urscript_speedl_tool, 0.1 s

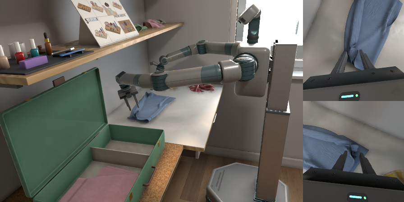R -41 657 1907, -45 89 -12, 1 14 99, 49. L -169 661 1527, 18 94 30, 96 -24 15, 49. Base. Camera 738, -2 38 93, 100 7 0

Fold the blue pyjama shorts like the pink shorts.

speedl(in_tool([-0.018, -0.012, -0.063, 0.06, -0.07, -0.72]), a=5) # right
rq_move(158) # right
speedl(in_tool([0.006, 0.018, -0.059, -0.06, -0.07, 0.56]), a=5) # left
rq_move(157) # left
set_base([0.000, 0.000, 0.00])
